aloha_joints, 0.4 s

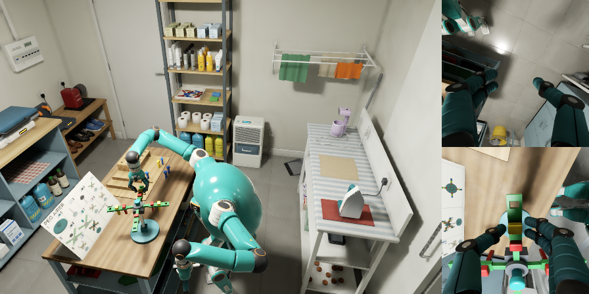R joints 124 70 -77 109 -66 93 76, 445 -154 1059, 0 3 -100, -99 15 0, 30, tips 0 -24 145, 12 23 147, -12 23 147. L joints 131 129 -92 123 -71 103 103, 295 465 1042, 1 1 -100, 16 99 1, 59, tips 0 39 145, 12 -37 146, -12 -37 146. Torso joints 425. Base. Camera 322 1119 2201, -23 -78 -58, -96 29 -2
[2.290, 2.253, -1.599, 2.149, -1.247, 1.805, 1.800, 0.47, 0.000, 0.039, 0.145, 0.012, -0.037, 0.146, -0.012, -0.037, 0.146, 2.173, 1.222, -1.350, 1.896, -1.153, 1.623, 1.328, 0.24, 0.000, -0.024, 0.145, 0.012, 0.023, 0.147, -0.012, 0.023, 0.147, 0.425, 0.000, 0.000, 0.000]

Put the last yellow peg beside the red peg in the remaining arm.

[2.290, 2.254, -1.599, 2.150, -1.247, 1.805, 1.799, 0.47, 0.000, 0.039, 0.145, 0.012, -0.038, 0.146, -0.012, -0.038, 0.146, 2.208, 1.221, -1.330, 1.860, -1.119, 1.672, 1.321, 0.25, 0.000, -0.025, 0.145, 0.012, 0.024, 0.147, -0.012, 0.024, 0.147, 0.425, 0.000, 0.000, 0.000]
